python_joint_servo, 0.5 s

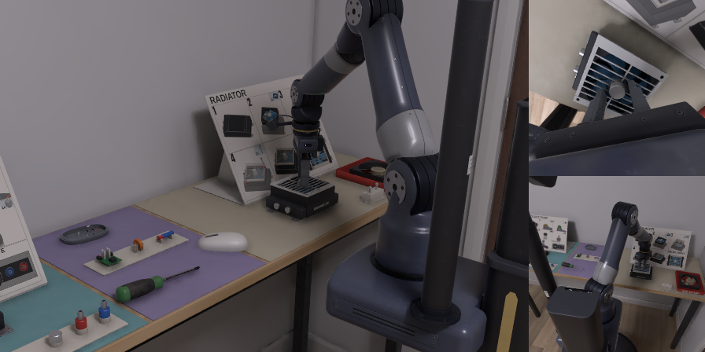R joints 27 38 89 0 53 -68, 462 -204 79, -1 0 -100, 66 -75 0, 40. Torso joints 492. Base. Camera -452 1210 692, 56 -76 -34, -80 -60 3
arm.servo_j([0.468, 0.666, 1.552, -0.003, 0.930, -1.186])
arm.gripper.move(0.040)
torso.move(0.492)
base.move(0.000, 0.000, 0.000)

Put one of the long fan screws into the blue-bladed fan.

arm.servo_j([0.566, 0.629, 1.535, -0.005, 0.983, -1.358])
arm.gripper.move(0.018)
